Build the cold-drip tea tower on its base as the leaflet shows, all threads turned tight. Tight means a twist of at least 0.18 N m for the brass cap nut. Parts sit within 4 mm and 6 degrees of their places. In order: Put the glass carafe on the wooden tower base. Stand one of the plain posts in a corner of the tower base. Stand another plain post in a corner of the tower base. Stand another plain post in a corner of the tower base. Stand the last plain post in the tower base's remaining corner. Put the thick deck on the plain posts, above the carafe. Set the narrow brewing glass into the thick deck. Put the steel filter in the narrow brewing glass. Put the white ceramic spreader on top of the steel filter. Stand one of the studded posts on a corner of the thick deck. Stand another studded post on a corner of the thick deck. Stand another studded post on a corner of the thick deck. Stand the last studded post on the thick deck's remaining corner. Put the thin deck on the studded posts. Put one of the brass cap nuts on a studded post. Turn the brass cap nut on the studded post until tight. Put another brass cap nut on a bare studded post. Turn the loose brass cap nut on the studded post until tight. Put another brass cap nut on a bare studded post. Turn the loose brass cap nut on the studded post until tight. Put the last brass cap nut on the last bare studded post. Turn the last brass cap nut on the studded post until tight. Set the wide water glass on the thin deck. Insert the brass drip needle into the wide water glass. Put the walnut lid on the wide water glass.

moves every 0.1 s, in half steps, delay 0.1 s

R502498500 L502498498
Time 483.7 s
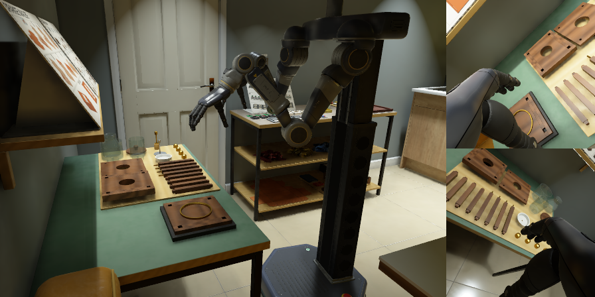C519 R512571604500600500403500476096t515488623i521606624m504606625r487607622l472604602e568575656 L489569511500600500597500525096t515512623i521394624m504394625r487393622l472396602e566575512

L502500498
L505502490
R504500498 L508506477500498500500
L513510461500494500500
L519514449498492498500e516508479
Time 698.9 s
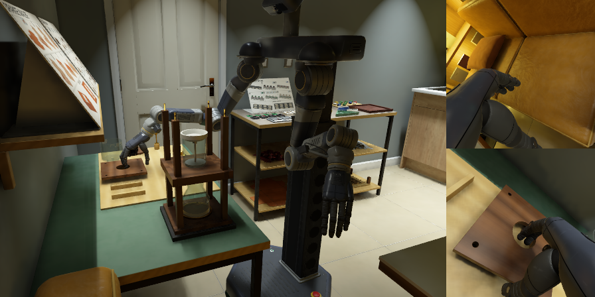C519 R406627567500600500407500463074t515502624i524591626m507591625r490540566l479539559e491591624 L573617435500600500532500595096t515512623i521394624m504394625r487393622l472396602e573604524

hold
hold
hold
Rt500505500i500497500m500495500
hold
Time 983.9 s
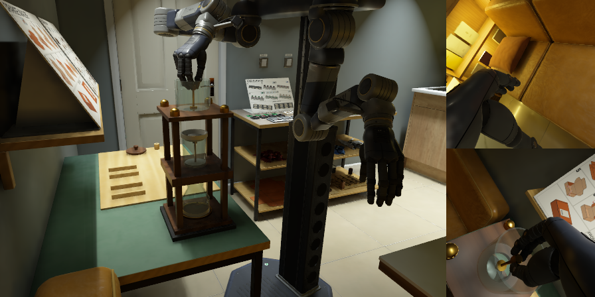C519 R479529471498600499438498421009t515533625i524558625m506557626r489543556l478542551e449483555 L584579408500600500521500598096t515512623i521394624m504394625r487393622l472396602e573566496

Rt500496500i500504500m500504500
Rt500493500i500508500m500510500r500499502l501498502
Rt500496500i500506500m500508500r500498506l500499503
Rr500500505l500498505
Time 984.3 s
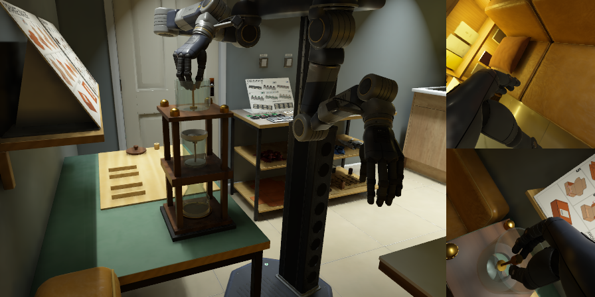C519 R479529471498600499438498421019t515529625i524563625m506562626r490542557l478541552e449483555 L584579408500600500521500598096t515512623i521394624m504394625r487393622l472396602e573566496

Rr500500503l500499503
R502498502r500500502
R502486502r500500502l501500502
R502472502r500500502
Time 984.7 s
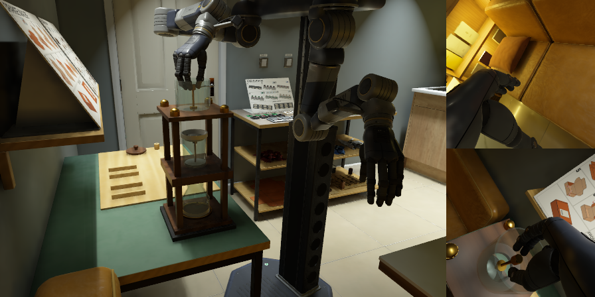C519 R480529471498600499438498421025t515526625i524567625m506568626r490541562l478540556e449483555 L584579408500600500521500598096t515512623i521394624m504394625r487393622l472396602e573566496

R502460502r500500502
R502452502l500500502
R502456502r500499501e504474500
R502466502r500499501
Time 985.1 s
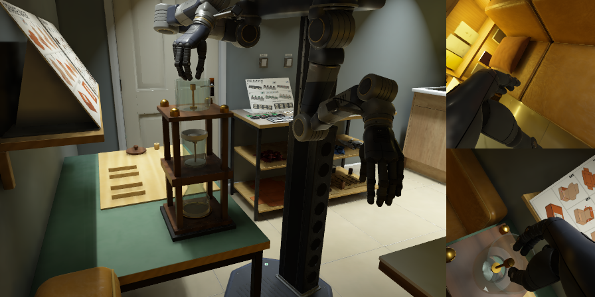C519 R479521471498600499438498421026t515526625i524567625m506568626r490541564l478540558e450480555 L584579408500600500521500598096t515512623i521394624m504394625r487393622l472396602e573566496

R500480502r500499501
hold
hold
R492498521500506500500t500498500i500502500m500502500
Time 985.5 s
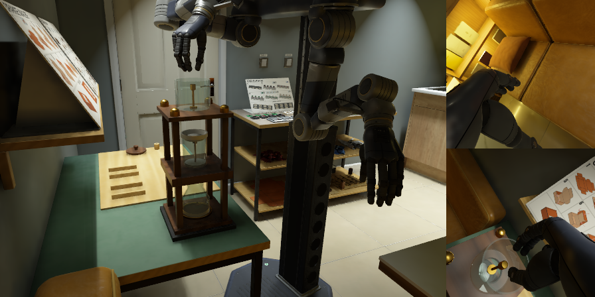C519 R479516471498600499438498421026t515526625i524567625m506568626r490540566l478539560e450477555 L584579408500600500521500598096t515512623i521394624m504394625r487393622l472396602e573566496

R480498542500510500500t500492500i500508500m500508500
R466496565500516500500i500508500
R457496580500522500500e491498574
R450500590500526500500e494498588
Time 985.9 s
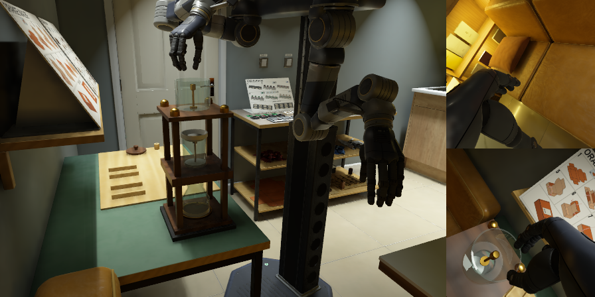C519 R475516479498600499433498426038t515520625i524573625m506574626r490540566l478539560e449478563 L584579408500600500521500598096t515512623i521394624m504394625r487393622l472396602e573566496

R449504594500526500500e498508592
R449514594500526500500e504516595
R450522590500526500500e510520595
R452530588502524500500e516524594
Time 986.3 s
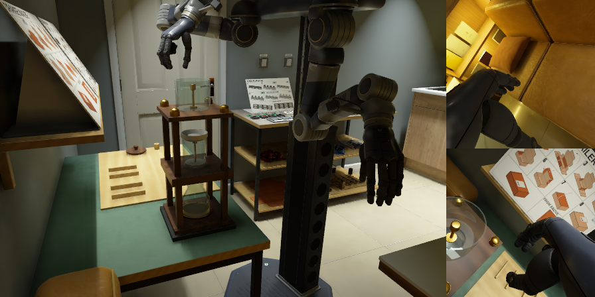C519 R462518501498600499418498443041t515519625i524575625m506576626r490540566l478539560e449480589 L584579408500600500521500598096t515512623i521394624m504394625r487393622l472396602e573566496

R454538586502524500500e522530588
R455546582500524500500e528538587
R457552580500522500500e535542581
R459554579502522500500e541538580 Le498498500
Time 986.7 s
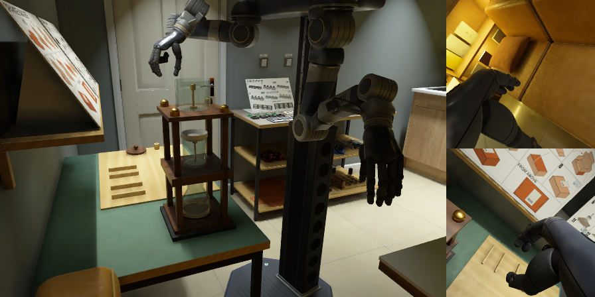C519 R453526518498600499410498457041t515519625i524575625m506576626r490540566l478539560e453486604 L584579408500600500521500598096t515512623i521394624m504394625r487393622l472396602e573566496

R459556579502522500500e548536575 Le498504496
R459558577500522500500e552538569
R457556575500522500500e554534565
R457556577500522500500e557532557
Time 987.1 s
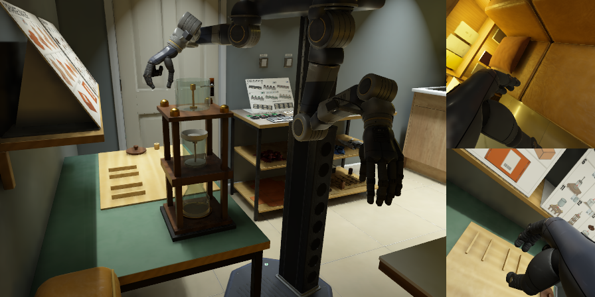C519 R442540537499600500403499475041t515519625i524575625m506576626r490540566l478539560e467497624 L584579408500600500520500598096t515512623i521394624m504394625r487393622l472396602e573566496

R459556579500522500500e560532551
R459556579500522500500e558528545
R459556577500522502500e553526535
R459558577502522502500e548526528
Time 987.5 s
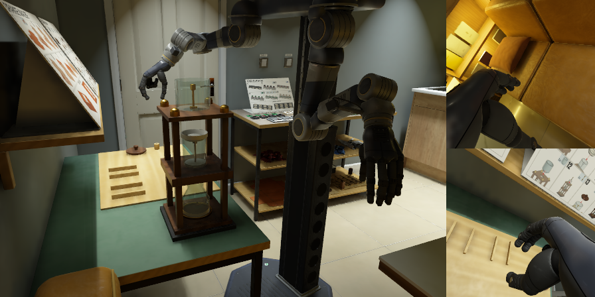C519 R433552552500600500401500489041t515519625i524575625m506576626r490540566l478539560e477502633 L584579408500600500521500598096t515512623i521394624m504394625r487393622l472396602e573566496

R459556577502522500500e542524522
R459556577500522500500e541526518
R459556577500522500500e535526513
R459556577500522502500e529524509
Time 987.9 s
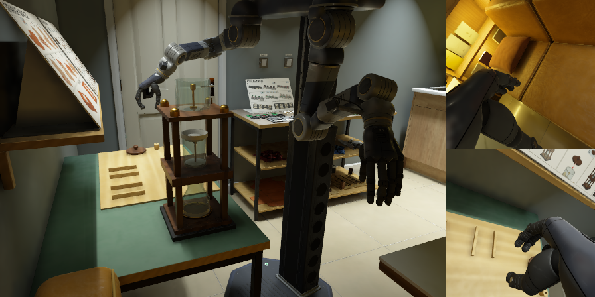C519 R424565569500600500400500506041t515519625i524575625m506576626r490540566l478539560e487508638 L584579408500600500521500598096t515512623i521394624m504394625r487393622l472396602e573566496

R459556577500522502500e522522504
R459556577500522500500e514524499
R457554577500522500500e508524497
R459556577500522500500e505524494
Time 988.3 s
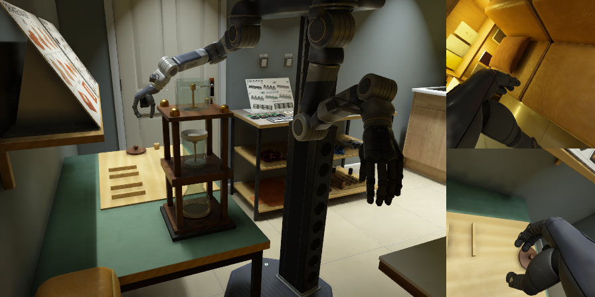C519 R414578586500600500403500523041t515519625i524575625m506576626r490540566l478539560e492513639 L584579408500600500521500598096t515512623i521394624m504394625r487393622l472396602e573566496

R459556577502522502500e499526490
R459556577502522502500e493524487
R459556575500522500500
R459554575500522500500
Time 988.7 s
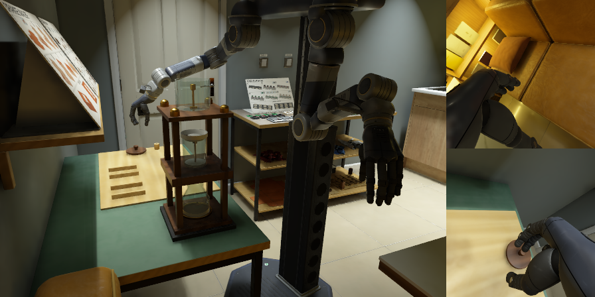C519 R404591604500600500408500539042t515519625i524575625m506576626r490540566l478539560e492518637 L584579408500600500521500598096t515512623i521394624m504394625r487393622l472396602e573566496

R459554575500522502500
R457554577500522502500e468522471
R459556573502520502500e461518466
R467558559502518502500e461522460
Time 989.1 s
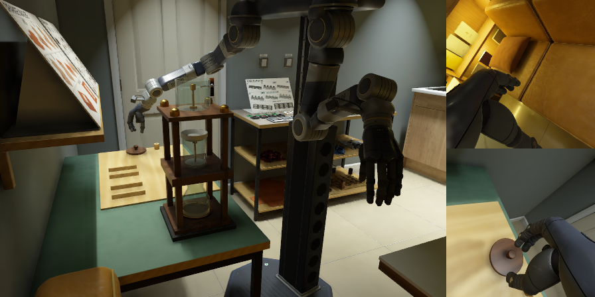C519 R394604621501600500416501554042t515519625i524575625m506576626r490540566l478539560e486523631 L584579408500600500521500598096t515512623i521394624m504394625r487393622l472396602e573566496

R474558546500514502500
R486550525500508502500
R495536510
R500518502
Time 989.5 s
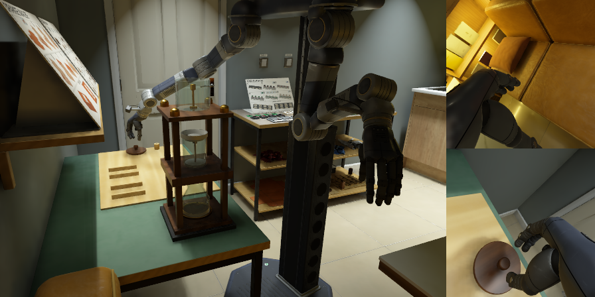C519 R389617631501600499422501562042t515519625i524575625m506576626r490540566l478539560e479529623 L583579408500600500521500598096t515512623i521394624m504394625r487393622l472396602e573566496

hold
hold
hold
hold
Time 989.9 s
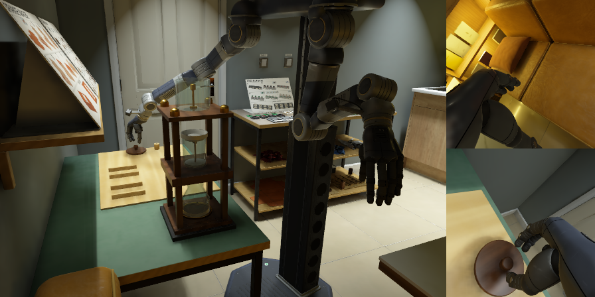C519 R388619632500600500422500562042t515519625i524575625m506576626r490540566l478539560e478530621 L584579408500600500521500598096t515512623i521394624m504394625r487393622l472396602e573566496

hold
R502496496
R501496494
hold
hold
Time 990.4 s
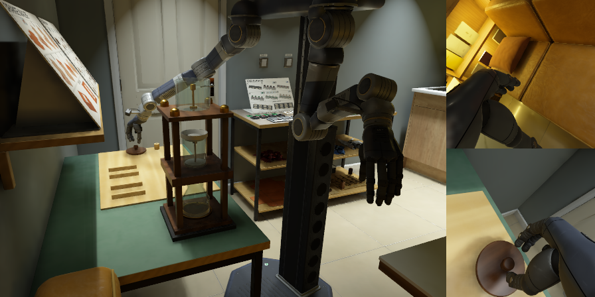C519 R388619631500600500422500562042t515519625i524575625m506576626r490540566l478539560e478530621 L584579408500600500521500598096t515512623i521394624m504394625r487393622l472396602e573566496

hold
R504508498
R506520499500502500500
R506522499
R504520500
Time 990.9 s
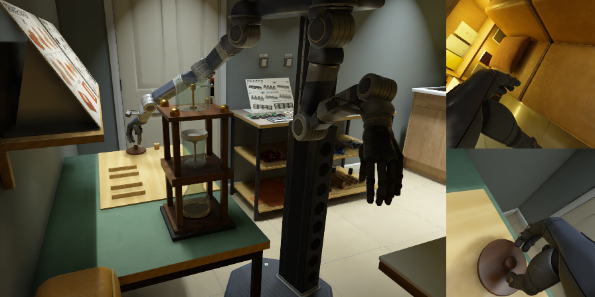C519 R388622631500600500422500563042t515519625i524575625m506576626r490540566l478539560e477532619 L584579408500600500521500598096t515512623i521394624m504394625r487393622l472396602e573566496

R502520500
R502516500
R504508500
hold
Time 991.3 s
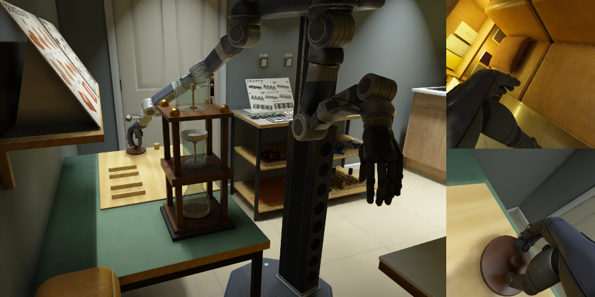C519 R388626631500600500422500563042t515519625i524575625m506576626r490540566l478539560e476533616 L584579408500600500521500598096t515512623i521394624m504394625r487393622l472396602e573566496

hold
hold
R502498498
Rt500507500i500495500m500494500
hold
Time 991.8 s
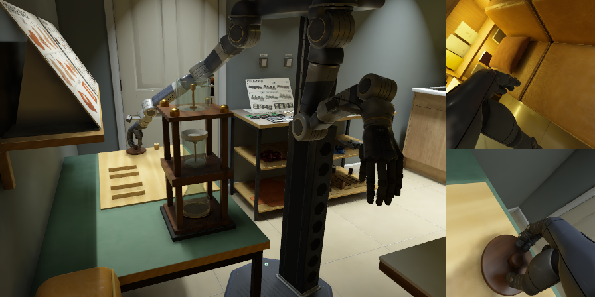C519 R388627631500600500422500563041t515519625i524575625m506575626r490540566l478539560e476534616 L584579408500600500521500598096t515512623i521394624m504394625r487393622l472396602e572566496

Rt500506500i500495500m500494500
Rt500505500i500495500m500494500
Rt500505500i500495500m500494500
Rt500505500i500495500m500494500
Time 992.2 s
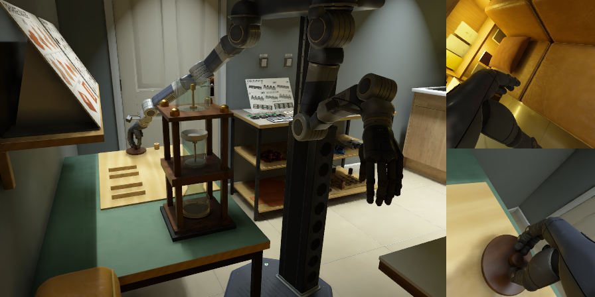C519 R388627631500600500422500563025t515527625i524568625m506567626r490540566l478539560e476534616 L584579408500600500521500598096t515512623i521394624m504394625r487393622l472396602e572566496

Rt500505500i500495500m500494500
Rt500505500i500495500m500494500
Rt500499500i500497500m500499499
Rt501507498i500498499m500496498
Rt501513496i499496498m500494497r500500497l501500498
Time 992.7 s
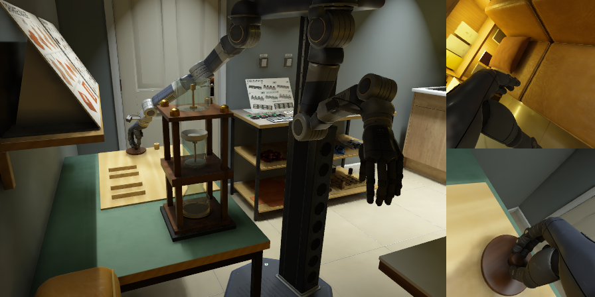C519 R388627631500600500422500563018t515529625i524563626m506562626r490540566l478540560e476533616 L584579408500600500521500598096t515512623i521394624m504394625r487393622l472396602e572566496

Rt501515495i499495498
Rt501511497i499496499r500500497l501501497
Rr500500497
Rl501500498
Rr500500497l500500498
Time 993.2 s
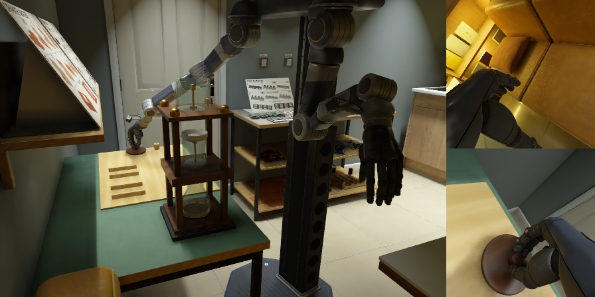C519 R388627631500600500422500563016t515531624i524563625m507562626r490540561l479540556e476534616 L584579408500600500521500598096t515512623i521394624m504394625r487393622l472396602e573566496

hold
R502486500r500501497l500500498
R502466500
R507448491500498500500t500510497r500501498l500501498e515472539
R514434477500494500500
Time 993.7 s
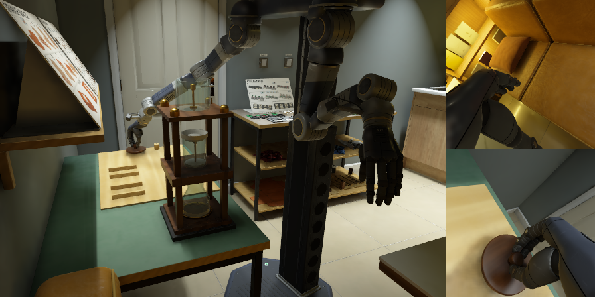C519 R388624631500600500422500563016t515531624i524563625m507562626r490541558l478540553e477532618 L583579408500600500521500598096t515512623i521394624m504394625r487393622l472396602e573566496

R528428458500488500500t500512496i499494498r500501499l500501498
R538430439500482500500t501513496m499493497r500501499
R545434428500478500500t501514496i499493498m499492497r500501499e537474539
R545436424500478498500r500501499e529472533
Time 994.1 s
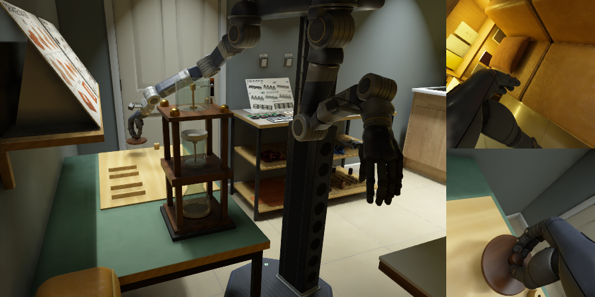C519 R394608620499600500416499554016t515531624i524563625m506561626r490542557l478541551e487525631 L584579408500600500521500598096t515512623i521394624m504394625r487393622l472396602e573566496

R545436424498478498500e524474526
R545436422498478498500m500493497e518474522
R545436422500478500500e511474517
R545436424500478500500e507474515
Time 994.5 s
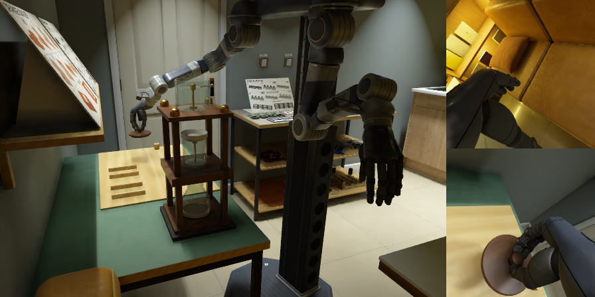C519 R403595606500600500409500542015t515531624i524563625m506561626r490543556l478541551e491520635 L584579408500600500521500598096t515512623i521394624m504394625r487393622l472396602e573566496

R545436424498478500500e501474510
R545436422498478498500e495474508
R543434423500478498500e490472505
R543434423500478500500e484472501
